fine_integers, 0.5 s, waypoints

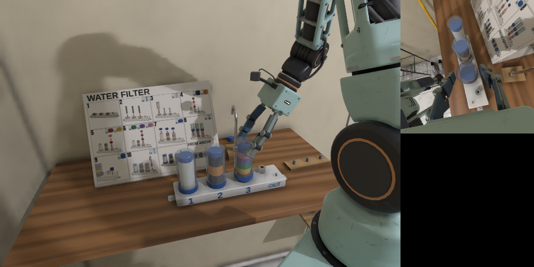R 369 -155 1012, 29 46 -84, 85 -52 1, 71. Base. Camera 0 336 1367, 67 -58 -47, -68 -74 -5
36936,-15479,101150,-24254,-13583,-7159,7099,0,0,0

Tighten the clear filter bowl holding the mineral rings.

37069,-15246,101212,-25246,-14134,-5320,7100,-7,-12,1
